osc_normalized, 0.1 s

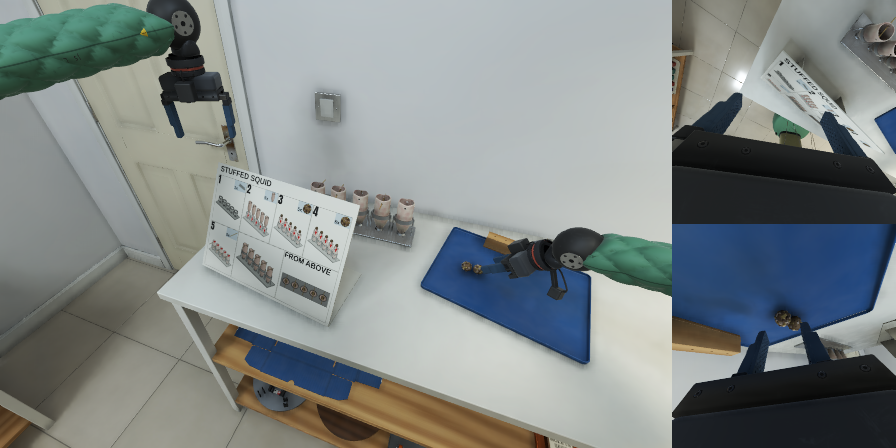R 683 -416 60, 52 36 -78, -57 82 0, 45. L 806 297 375, 0 0 -100, 0 -100 0, 110. Base. Camera 148 -2 637, 78 0 -63, 0 -100 0

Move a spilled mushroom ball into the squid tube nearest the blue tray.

[0.027, 0.014, -0.048, 0.010, -0.015, 0.028, 0.24, 0.000, 0.000, 0.000, 0.000, 0.000, 0.000, -1.00, 0.000, 0.000, 0.000]
